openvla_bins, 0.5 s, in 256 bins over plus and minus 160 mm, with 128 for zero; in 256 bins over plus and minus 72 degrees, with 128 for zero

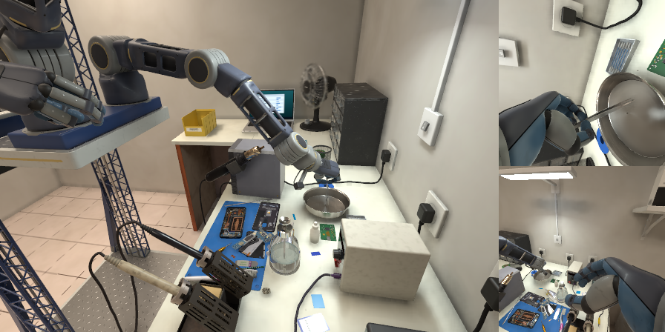R -225 -70 328, 31 30 90, 94 0 -33, 24, tips 13 21 105, 20 58 105, 5 58 105, -9 34 55. L 258 55 793, 21 54 82, -98 9 19, 0, tips 15 -31 90, 16 -44 92, 5 -36 59, -9 -34 52. Camera 516, -6 -89 -45

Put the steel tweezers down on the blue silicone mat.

128 128 128 128 128 128 76 128 128 128 128 128 128 128 128 128 128 128 128 128 125 126 128 128 128 0 128 128 128 128 128 128 128 128 128 128 128 128
